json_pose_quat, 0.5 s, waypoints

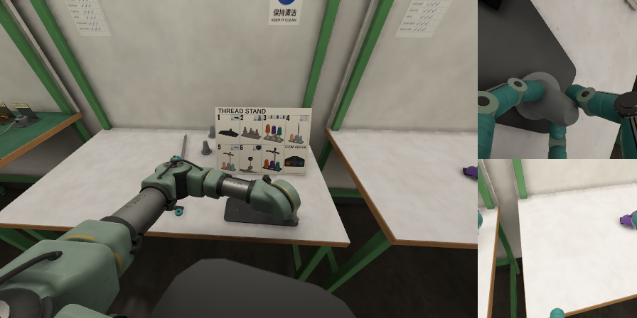R 461 -472 356, 94 -3 -34, -20 -86 -47, 142, tips 0 -82 147, 71 41 147, -71 41 147. L 504 -50 60, 55 -18 -81, 77 -26 58, 26, tips 0 18 145, 21 -11 146, -20 -11 146. Base. Head 15 40. Camera 106 19 591, 73 20 -65, 26 -97 0
{"right": {"position": [0.461, -0.472, 0.356], "rotation": [0.139, -0.788, 0.227, -0.556], "gripper": 0.142, "thumb": [0.000, -0.082, 0.147], "index": [0.071, 0.041, 0.147], "middle": [-0.071, 0.041, 0.147]}, "left": {"position": [0.504, -0.050, 0.060], "rotation": [0.249, 0.772, 0.557, 0.179], "gripper": 0.026, "thumb": [0.000, 0.018, 0.145], "index": [0.021, -0.011, 0.146], "middle": [-0.020, -0.011, 0.146]}, "base": [0.000, 0.000, 0.000], "head": [0.259, 0.704]}

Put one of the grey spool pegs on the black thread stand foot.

{"left": {"position": [0.504, -0.050, 0.056], "rotation": [0.250, 0.772, 0.557, 0.179], "gripper": 0.036, "thumb": [0.000, 0.023, 0.146], "index": [0.025, -0.014, 0.146], "middle": [-0.024, -0.014, 0.146]}}
